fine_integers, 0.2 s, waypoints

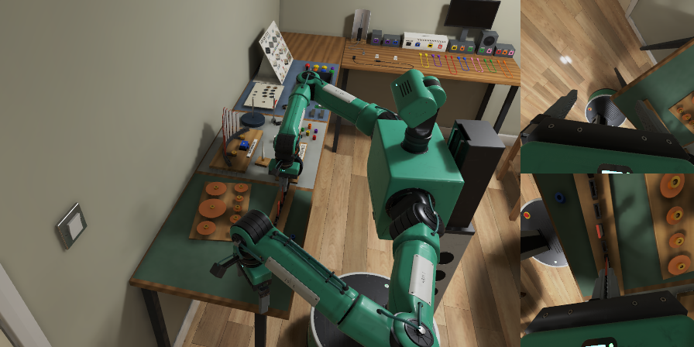R 449 -151 103, 0 0 -100, 99 -15 0, 3. L 499 456 284, 0 0 -100, 55 -84 0, 110. Base. Camera 424 1045 1116, 8 -78 -62, -99 -10 1
44944,-15064,10303,23834,20387,0,273,49866,45630,28396,30089,9003,-31,11000,0,0,0

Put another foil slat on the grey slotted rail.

45441,-15190,12449,24186,19968,-14,45,49855,45624,28416,30101,9005,-26,11000,-2,-3,3
